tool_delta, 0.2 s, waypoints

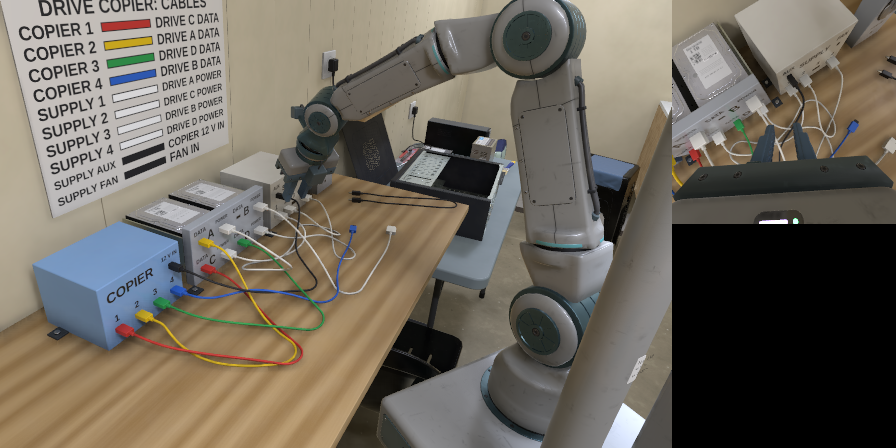R -60 416 913, -27 88 39, 82 0 57, 26. Base. Camera 548, 3 47 88, 100 -6 0

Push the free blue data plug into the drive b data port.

R499556499490500517500
